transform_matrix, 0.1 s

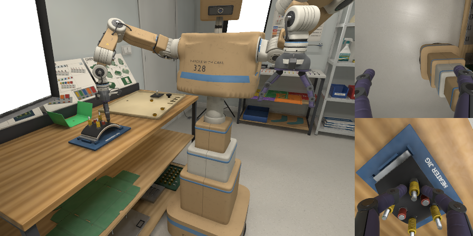R 390 -451 98, 0 0 -100, 64 77 0, 22, tips 0 -19 146, 0 19 147. L 389 332 285, 0 0 -100, 0 -100 0, 126, tips 0 75 146, 0 -74 147. Base. Camera 1097 302 485, -83 -41 -38, -44 90 -2
right matrix: -0.771 0.637 -0.002 0.390 0.637 0.771 -0.002 -0.451 0.001 -0.003 -1.000 0.098; gripper: 0.022; thumb: 0.000 -0.019 0.146; index: 0.000 0.019 0.147
left matrix: 1.000 0.000 -0.002 0.389 0.000 -1.000 -0.001 0.332 -0.002 0.001 -1.000 0.285; gripper: 0.126; thumb: 0.000 0.075 0.146; index: 0.000 -0.074 0.147
base: 0.000 0.000 0.000

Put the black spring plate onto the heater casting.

right matrix: -0.770 0.638 -0.002 0.389 0.638 0.770 -0.002 -0.451 0.001 -0.003 -1.000 0.111; gripper: 0.024; thumb: 0.000 -0.020 0.146; index: 0.000 0.021 0.147
left matrix: 1.000 0.001 -0.002 0.389 0.001 -1.000 -0.001 0.332 -0.002 0.001 -1.000 0.285
